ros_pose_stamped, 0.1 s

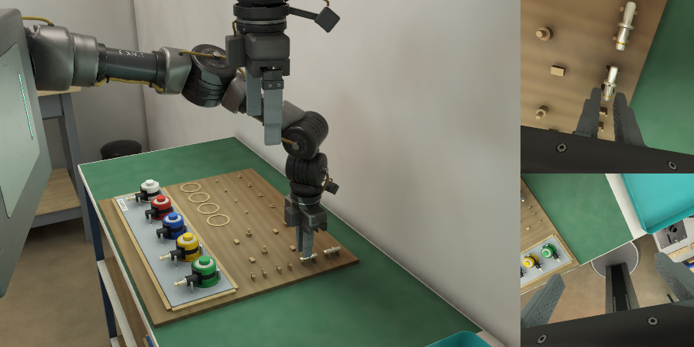R 456 -31 1308, 0 0 -100, 0 -100 0, 110. L 617 287 876, 0 0 -100, 25 -97 0, 16. Base. Camera 317 -689 1539, 18 89 -42, 98 -21 -1
right_pose: {position: {x: 0.4557, y: -0.0306, z: 1.3083}, orientation: {x: 1.000, y: 0.000, z: 0.000, w: 0.000}}
right_gripper: {position: 0.1100}
left_pose: {position: {x: 0.6170, y: 0.2869, z: 0.8761}, orientation: {x: -0.992, y: -0.127, z: 0.001, w: 0.001}}
left_gripper: {position: 0.0163}
base: {forward: 0.0000, left: 0.0000, turn_left: 0.000}

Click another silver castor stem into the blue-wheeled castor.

right_pose: {position: {x: 0.4559, y: -0.0304, z: 1.3083}, orientation: {x: 1.000, y: 0.000, z: 0.000, w: 0.000}}
left_pose: {position: {x: 0.6174, y: 0.2866, z: 0.8622}, orientation: {x: -0.991, y: -0.130, z: 0.001, w: 0.000}}
